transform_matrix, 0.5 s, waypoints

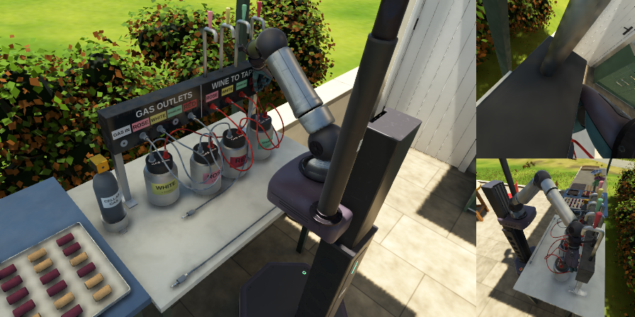R 629 -314 308, 12 16 -98, 0 -99 -16, 6, tips 7 38 122, 24 59 124, 6 59 125, -10 42 56, -22 41 51. Base. Camera -288 766 993, 53 -57 -62, -70 -71 5
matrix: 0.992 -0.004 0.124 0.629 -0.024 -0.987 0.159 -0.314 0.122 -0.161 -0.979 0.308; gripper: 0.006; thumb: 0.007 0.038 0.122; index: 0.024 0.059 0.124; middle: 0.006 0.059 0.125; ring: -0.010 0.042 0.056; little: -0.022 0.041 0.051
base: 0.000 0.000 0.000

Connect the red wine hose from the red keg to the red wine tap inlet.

matrix: 0.993 -0.005 0.122 0.634 -0.025 -0.987 0.159 -0.314 0.119 -0.161 -0.980 0.306; gripper: 0.001; thumb: 0.020 0.061 0.113; index: 0.022 0.046 0.120; middle: 0.005 0.047 0.119; ring: -0.010 0.043 0.055; little: -0.022 0.042 0.051
